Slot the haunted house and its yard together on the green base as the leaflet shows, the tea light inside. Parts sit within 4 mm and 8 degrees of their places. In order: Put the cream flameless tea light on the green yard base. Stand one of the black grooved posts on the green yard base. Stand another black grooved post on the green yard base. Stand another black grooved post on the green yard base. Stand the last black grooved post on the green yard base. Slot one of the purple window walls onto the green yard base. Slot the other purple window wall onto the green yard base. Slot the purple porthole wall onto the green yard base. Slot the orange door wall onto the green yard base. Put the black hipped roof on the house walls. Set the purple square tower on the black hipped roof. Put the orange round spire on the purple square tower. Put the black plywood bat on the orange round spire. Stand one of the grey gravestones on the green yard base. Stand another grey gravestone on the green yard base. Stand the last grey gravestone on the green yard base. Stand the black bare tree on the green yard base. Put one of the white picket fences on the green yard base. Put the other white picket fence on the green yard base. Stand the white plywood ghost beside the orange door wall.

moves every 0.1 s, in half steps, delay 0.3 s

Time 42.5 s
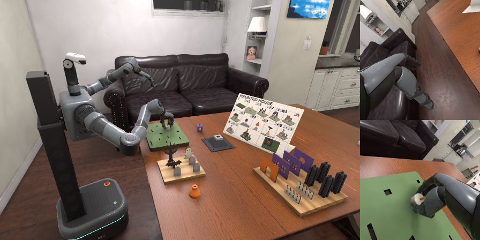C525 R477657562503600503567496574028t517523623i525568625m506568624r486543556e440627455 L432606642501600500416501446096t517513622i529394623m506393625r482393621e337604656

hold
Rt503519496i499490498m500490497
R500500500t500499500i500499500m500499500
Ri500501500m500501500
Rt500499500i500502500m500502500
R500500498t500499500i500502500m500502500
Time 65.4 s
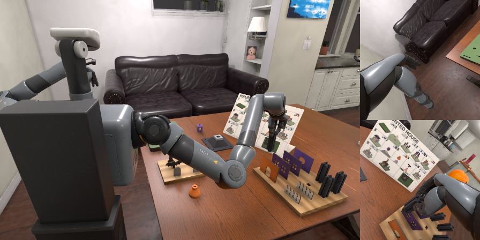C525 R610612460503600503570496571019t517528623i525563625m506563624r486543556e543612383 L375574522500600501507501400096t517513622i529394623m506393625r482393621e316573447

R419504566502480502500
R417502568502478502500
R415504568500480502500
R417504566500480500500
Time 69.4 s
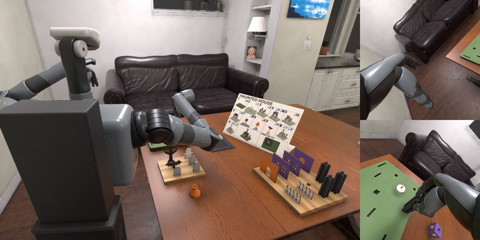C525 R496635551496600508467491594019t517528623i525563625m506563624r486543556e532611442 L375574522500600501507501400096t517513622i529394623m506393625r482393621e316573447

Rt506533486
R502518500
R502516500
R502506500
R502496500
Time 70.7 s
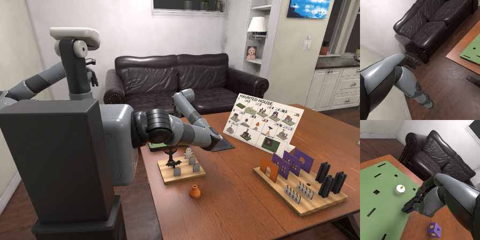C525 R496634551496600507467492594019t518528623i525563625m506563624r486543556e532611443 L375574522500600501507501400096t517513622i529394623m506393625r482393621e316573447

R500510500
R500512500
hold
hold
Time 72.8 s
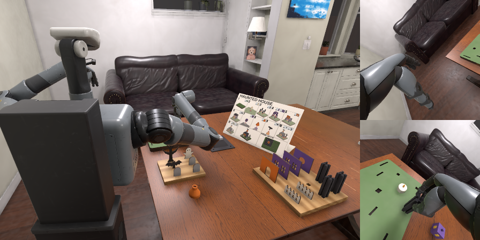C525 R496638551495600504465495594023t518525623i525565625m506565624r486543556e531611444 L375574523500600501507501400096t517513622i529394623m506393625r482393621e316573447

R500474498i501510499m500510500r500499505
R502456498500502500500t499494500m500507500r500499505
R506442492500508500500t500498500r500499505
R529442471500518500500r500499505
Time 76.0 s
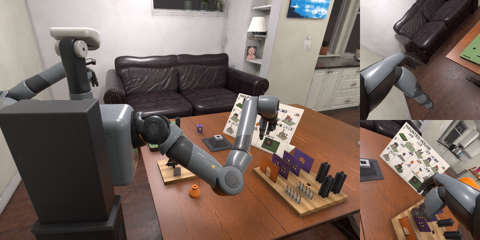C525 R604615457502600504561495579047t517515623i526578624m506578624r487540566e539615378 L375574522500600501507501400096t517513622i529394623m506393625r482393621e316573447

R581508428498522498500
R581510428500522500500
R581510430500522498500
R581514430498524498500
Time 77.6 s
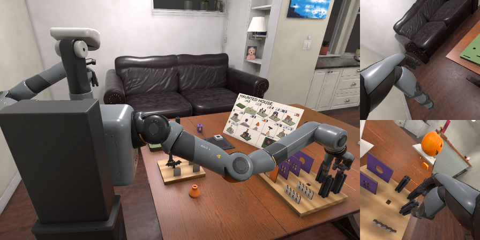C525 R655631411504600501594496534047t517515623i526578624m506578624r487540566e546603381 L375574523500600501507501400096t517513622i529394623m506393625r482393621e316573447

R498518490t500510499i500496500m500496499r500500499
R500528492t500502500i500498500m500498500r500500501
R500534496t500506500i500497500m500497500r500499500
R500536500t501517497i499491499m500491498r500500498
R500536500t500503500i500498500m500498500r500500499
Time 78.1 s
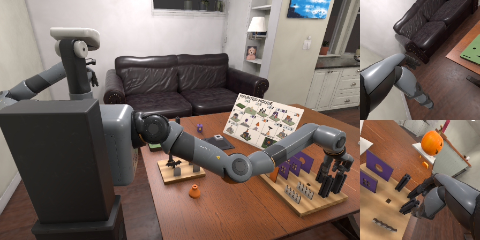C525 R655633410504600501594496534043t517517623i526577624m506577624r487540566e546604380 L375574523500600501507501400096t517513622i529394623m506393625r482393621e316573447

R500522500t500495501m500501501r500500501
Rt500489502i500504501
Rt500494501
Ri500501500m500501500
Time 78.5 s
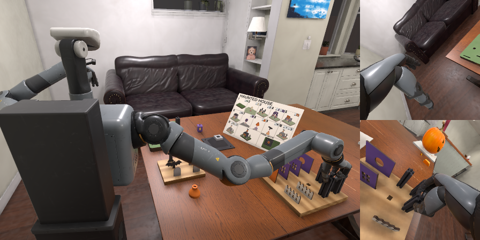C525 R655640409504600500594496534024t517529622i526570624m506570623r487540565e545607381 L375574523500600501507501400096t517513622i529394623m506393625r482393621e316573447

Rt500505500i500497500m500497500
Rt500507500i499494500m500495500
Rm500495500
Rt500505500i499494500m500495500
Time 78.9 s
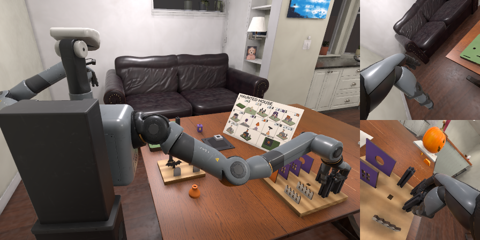C525 R655641409504600501594496534038t517520624i526574625m506574625r487540567e545607381 L375574522500600501507501400096t517513622i529394623m506393625r482393621e316573447

Rt500504500i499494500m500495500
Rt500504500i499494500m500495500
Rt500502499i500498499m500499499
Rt501516495i499493497m500494497r500500498
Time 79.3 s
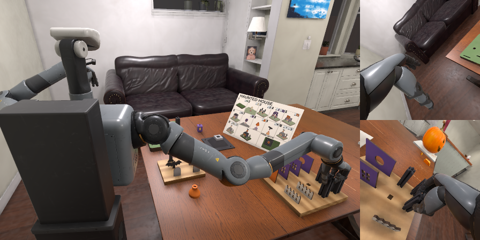C525 R655641409504600501594496534024t517527624i525567625m506567625r487540567e545607381 L375574522500600501507501400096t517513622i529394623m506393625r482393621e316573447

Rt503529489i499487495m500488494r500500497
Rt505537484i498481494m500483493r500500497
Rr500500497
Ri498481493r500500497
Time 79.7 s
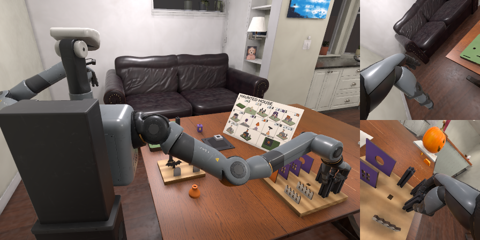C525 R655641409504600501594496534021t517528623i525565624m506565624r487540566e545607381 L375574522500600501507501400096t517513622i529394623m506393625r482393621e316573447

Rr500500497
Rr500500497
hold
R500498500r500501497
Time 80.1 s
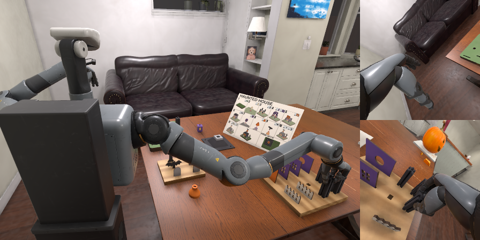C525 R655641409504600501594496534019t517529623i525565625m506565624r487540562e545607381 L375574522500600501507501400096t517513622i529394623m506393625r482393621e316573447

R500486500
R498470502
R496450504500496500500r500501499
R490436510500490500500
R473428527500482500500
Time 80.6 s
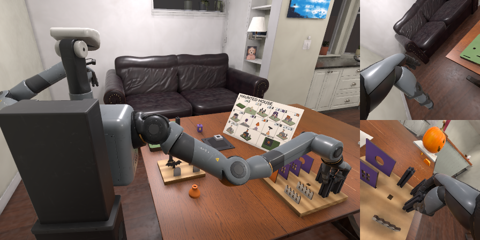C525 R655640409504600501594496534019t517529623i525565625m506565624r487541558e545607381 L375574523500600501507501400096t517513622i529394623m506393625r482393621e316573447

R454430546500476500500r500501499e497492480
R441440559500476500500
R433452567500478500500
R429462575500478502500
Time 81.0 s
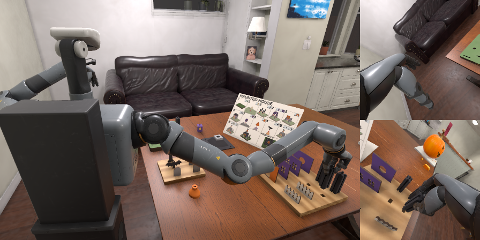C525 R652628412504600501591496540019t517529623i525565625m506565624r487542557e546604379 L375574522500600501507501400096t517513622i529394623m506393625r482393621e316573447

R424466579500480502500
R422472581500480502500
R422476583502480502500
R420478585502480502500
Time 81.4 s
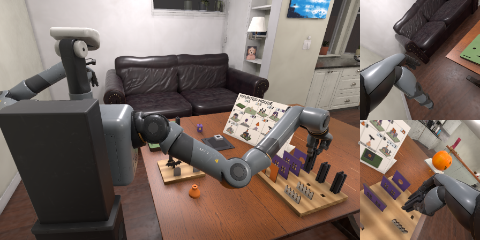C525 R639617426505600501583495555019t517529623i525565625m506565624r486543556e544606376 L375574522500600501507501400096t517513622i529394623m506393625r482393621e316573447

R420482583500482502500
R422484581500482502500e503502512
R422486579502482502500e505498512
R422488577502482502500
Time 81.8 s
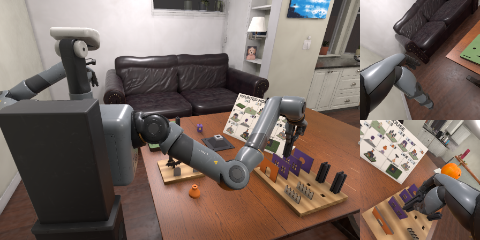C525 R622611444504600502574496567019t517529623i525565625m506565624r486543556e543609378 L375574522500600501507501400096t517513622i529394623m506393625r482393621e316573447

R422488579500482502500
R422488579500482500500
R422490579500484500500
R421492577502484502500
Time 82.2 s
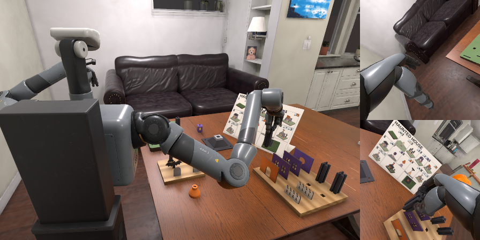C525 R606608461503600503565496576019t517529623i525565625m506565624r486543556e544609381 L375574522500600501507501400096t517513622i529394623m506393625r482393621e316573447

R422494577502484502500
R422494577500482500500
R422494577500482500500
R420496579502484500500
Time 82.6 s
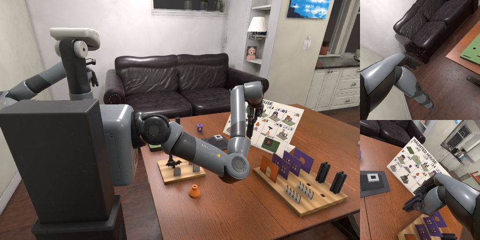C525 R589606478503600503555496583019t517529623i525565625m506565624r486543556e546608387 L375574523500600501507501400096t517513622i529394623m506393625r482393621e316573447

R422498579502484500500e512474541
R422498577502482502500
R422500577502484502500
R422500577502484500500
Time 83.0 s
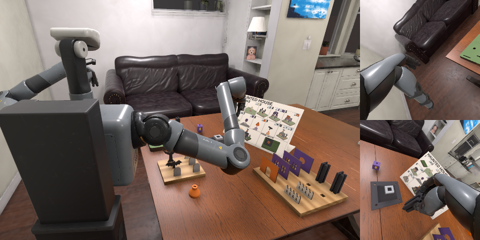C525 R572605495502600503544496590019t517529623i525565625m506565624r486543556e548604396 L375574523500600501507501400096t517513622i529394623m506393625r482393621e316573447

R422502577502482500500
R422504579502482500500
R422504579502484502500
R422504579502484502500
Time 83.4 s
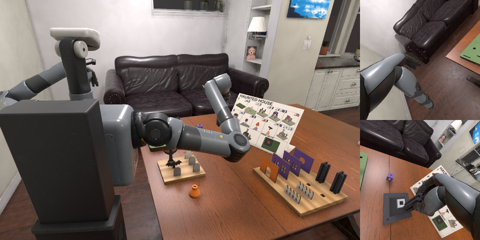C525 R555605512502600503533496594019t517529623i525565625m506565624r486543556e551597406 L375574522500600501507501400096t517513622i529394623m506393625r482393621e316573447

R422506579502482500500
R420510579502482500500
R420510579502482502500
R420512579502482502500
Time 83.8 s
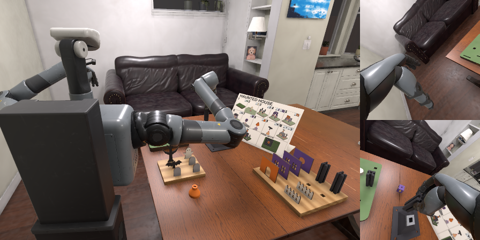C525 R539607529501600503521497598019t517529623i525565625m506565624r486543556e550590420 L375574522500600501507501400096t517513622i529394623m506393625r482393621e316573447

R422516579502482500500
R420518579502480500500
R420520579502480500500
R420524579502480500500
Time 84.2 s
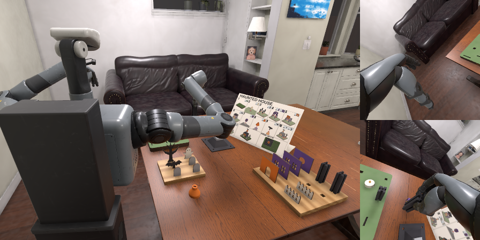C525 R522609546500600503508497600019t517529623i525565625m506565624r486543556e543592438 L375574523500600501507501400096t517513622i529394623m506393625r482393621e316573447

R423528575502480500500
R427534571502478500500
R431542569502478500500
R441548559502478500500
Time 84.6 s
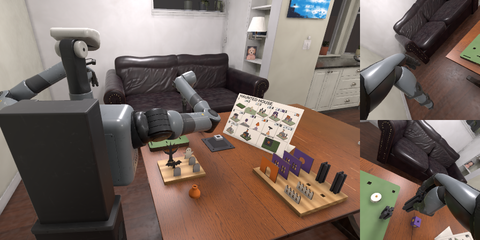C525 R505614563500600503493497600019t517529623i525565625m506565624r486543556e530594455 L375574523500600501507501400096t517513622i529394623m506393625r482393621e316573447

R452552546502480500500
R469554529502482500500
R485550513502486500500
R496542504t506535485m500484492
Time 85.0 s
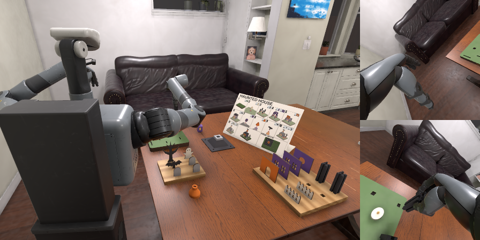C525 R491622577499600503477497597019t517529623i525565625m506565624r486543556e515594467 L375574523500600501507501400096t517513622i529394623m506393625r482393621e316573447

R498530500
R498516500
hold
R500500500
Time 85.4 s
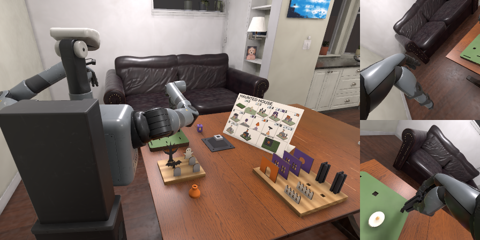C525 R487632581499600503468497595019t517529623i525565625m506565624r486543556e509595469 L375574523500600501507501400096t517513622i529394623m506393625r482393621e316573447

hold
hold
R502500498500498500500
R502502494498498502500
R502504494498498502500
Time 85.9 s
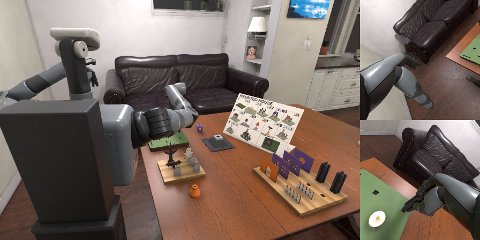C525 R486635581499600503468496595019t517529623i525565625m506564624r486543556e509596469 L375574523500600501507501400096t517513622i529394623m506393625r482393621e316573447

R500504494
R500506496498498500500
R500510498
R500512500
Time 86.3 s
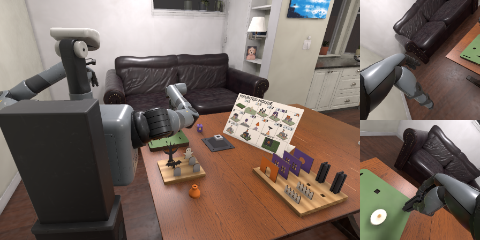C525 R487635580498600502467497594019t517529623i525565625m506564624r486543556e509597469 L375574523500600501507501400096t517513622i529394623m506393625r482393621e316573447

R500512500
R500508500
hold
hold
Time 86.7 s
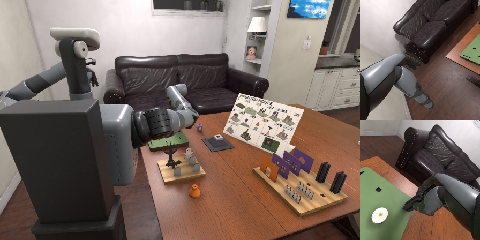C525 R487637580498600502466498594019t517529623i525565625m506564624r486543556e509597469 L375574523500600501507501400096t517513622i529394623m506393625r482393621e316573447

hold
R500502498
R500506500
R500508500
R500508500
hold
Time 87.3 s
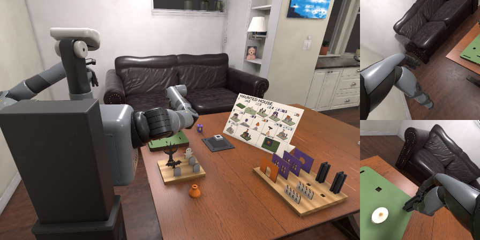C525 R487638580498600502466498594019t517529623i525565625m506564624r486543556e509598468 L375574523500600501507501400096t517513622i529394623m506393625r482393621e316573447

hold
Rt504527490i499486495m500488495
R500500500t501510498i500495499m500496499
Rt500499500i500501500m500501500
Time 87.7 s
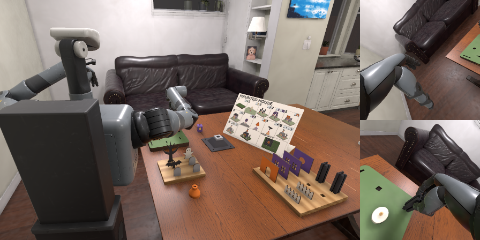C525 R487640580498600502466498594019t517529623i525565624m506564624r486543556e509598468 L375574522500600501507501400096t517513622i529394623m506393625r482393621e316573447

Rt500499500i500501500m500501500
Rt500499500i500502500m500502500
R500498500t500499500i500502500m500502500
R500488498t500494500i501505500m500505500r500499502
R500474498t500488500i501510500m500511500r500499505
R500454500502502500500t500491500i501508500m500509500r500498506
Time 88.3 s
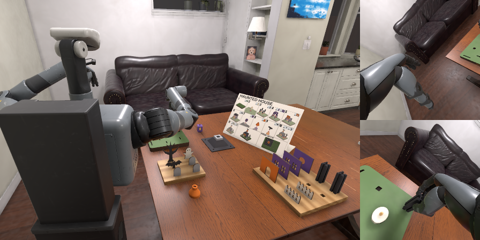C525 R487640580498600502466498594024t517526624i525567625m506567624r486543556e509598469 L375574523500600501507501400096t517513622i529394623m506393625r482393621e316573447

R504438496502506500500m500505500r500498506
R519426483500516500500t500499500r500499505
R538424466500526500500r500500504e553486476
R554434450500530500500
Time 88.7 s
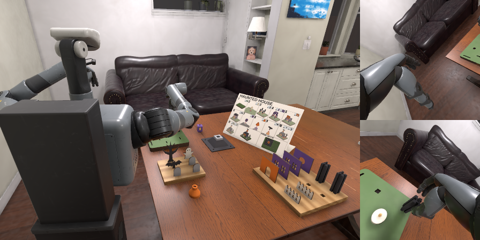C525 R487633580498600502467497594044t517517624i526576625m506577624r487541562e510597469 L375574523500600501507501400096t517513622i529394623m506393625r482393621e316573447

R567446441500528500500
R573454439498526502500
R577460439498524500500
R579466437498524500500
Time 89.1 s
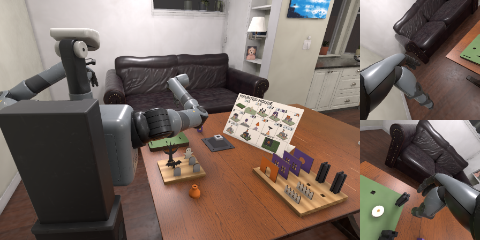C525 R496618572499600503485497599045t517516624i526577625m506577624r487540566e520594463 L375574522500600501507501400096t517513622i529394623m506393625r482393621e316573447

R579468435498522500500
R579472435498522500500
R581474436498522500500
R581476436498520500500
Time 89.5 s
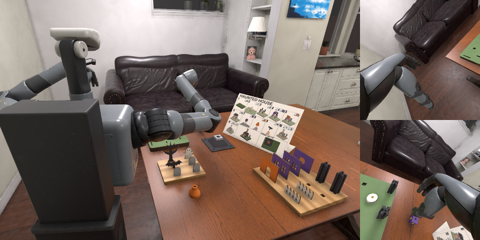C525 R512609559499600503504497600045t517516624i526577625m506577624r487540566e533593452 L375574523500600501507501400096t517513622i529394623m506393625r482393621e316573447

R581478434498520500500e543470428
R581478430500520500500e539470426
R579480429500520500500
R581482430498520500500
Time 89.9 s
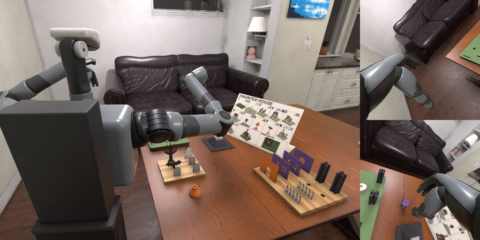C525 R529604545500600503519497598045t517516624i526577625m506577624r487540566e543590439 L375574523500600501507501400096t517513622i529394623m506393625r482393621e316573447

R581482432498520500500
R581484432498520500500
R581484430498520500500
R581486430498520500500
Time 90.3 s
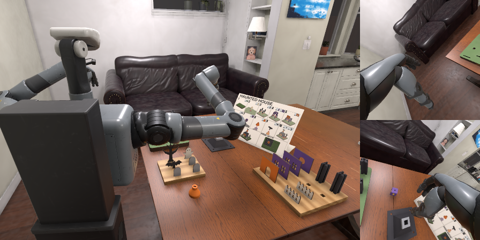C525 R547599529501600504534496594045t517516624i526577625m506577624r487540566e550585422 L375574522500600501507501400096t517513622i529394623m506393625r482393621e316573447

R583486430498520500500
R583488430498520500500
R583488430498522500500
R583490430498522500500
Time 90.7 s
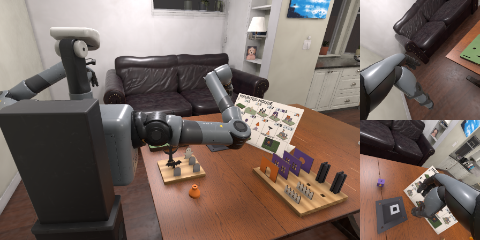C525 R564596514501600504547496588045t517516624i526577625m506577624r487540566e552588411 L375574522500600501507501400096t517513622i529394623m506393625r482393621e316573447

R585490428498520500500
R585490428498520500500
R583490430498520500500
R581490430498520500500
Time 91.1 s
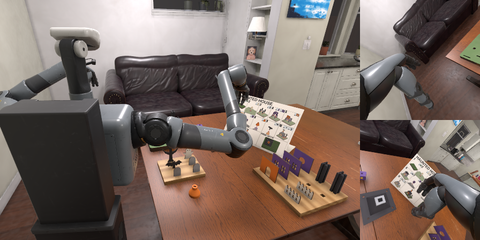C525 R581593499502600503560496580045t517516624i526577625m506577624r487540566e552593404 L375574523500600501507501400096t517513622i529394623m506393625r482393621e316573447

R581490430498520498500
R583490428500522498500e501494478
R581492428500522500500
R579492429498520500500
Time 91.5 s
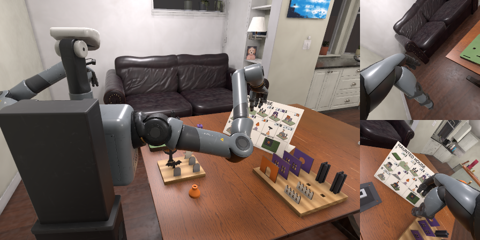C525 R598590484502600503571497570045t517516624i526577625m506577624r487540566e551596400 L375574523500600501507501400096t517513622i529394623m506393625r482393621e316573447

R581490430498520498500
R581490432500522498500
R579492431500522500500
R579492431498522500500
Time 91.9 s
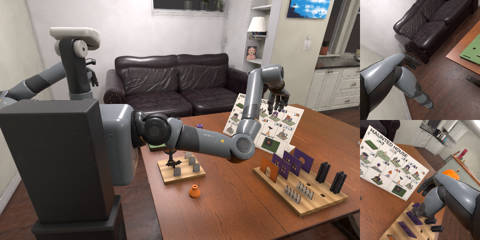C525 R616588469502600502581497558045t517516624i526577625m506577624r487540566e551594396 L375574522500600501507501400096t517513622i529394623m506393625r482393621e316573447

R581490430498522498500
R581492430498522498500
R581492432500524498500
R573492437500524498500
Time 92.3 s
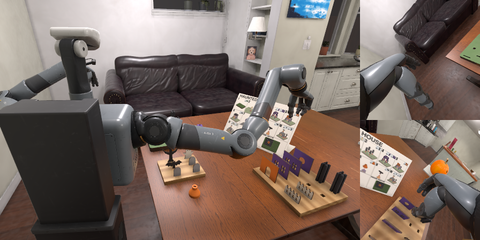C525 R633586454502600501589498545045t517516624i526577625m506577624r487540566e552590396 L375574522500600501507501400096t517513622i529394623m506393625r482393621e316573447

R569494443500524496500
R560494451498522496500
R550496458498520498500
R539496468498520498500
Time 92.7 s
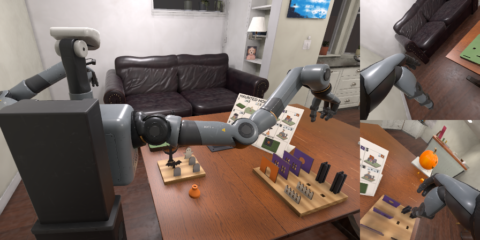C525 R649584439502600501596497529045t517516624i526577625m506577624r487540566e553581399 L375574522500600501507501400096t517513622i529394623m506393625r482393621e316573447

R531496475500522498500
R519494485500514498500
R506496494500506498500
hold
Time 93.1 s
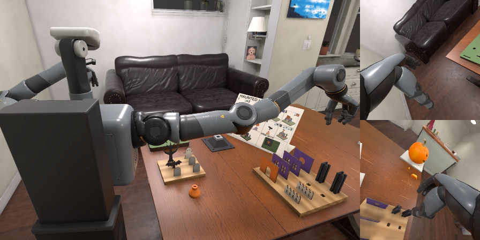C525 R659584431503600500599497514045t517516624i526577625m506577624r487540566e553570405 L375574522500600501507501400096t517513622i529394623m506393625r482393621e316573447

hold
B501500501
B507500509
B518500525
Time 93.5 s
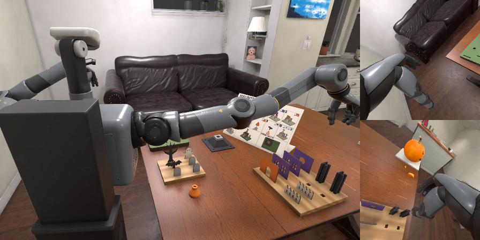C525 R661583430504600500600496509045t517516624i526577625m506577624r487540566e552566408 L375574522500600501507501400096t517513622i529394623m506393625r482393621e316573447

R498498508 L496504506 B530501544
R495498516 B541502559
R493496516 L492508510 B548503567
L492504504 B549503568
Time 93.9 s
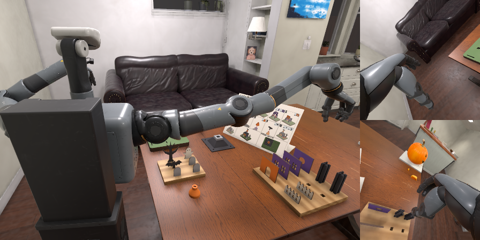C525 R659584443503600501599497513045t517516624i526577625m506577624r487540566e551566414 L369573524500600501511501401096t517513622i529394623m506393625r482393621e314573447

B547503565
B542503556
B533502543
R502500494 B522501527
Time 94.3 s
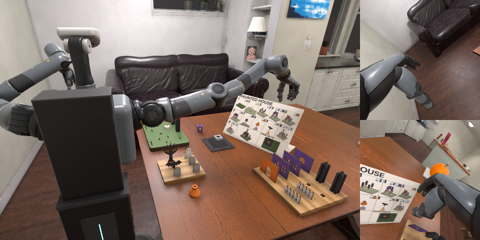C525 R638584509504600500595496532045t517516624i526577625m506577624r487540566e540565456 L337575531500600500530500405096t517513622i529394623m506393625r482393621e300573443

R504500492 L504496496
R509502486 L508494494 B495500498
B483501495
R506500492 B473501496
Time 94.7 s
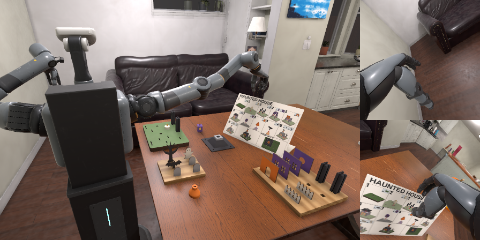C525 R619583546504600500590496543045t517516624i526577625m506577624r487540566e526566485 L318575532500600500541500409096t517513622i529394623m506393625r482393621e291573439

B464500497
B455500497
B447500494
B440501490
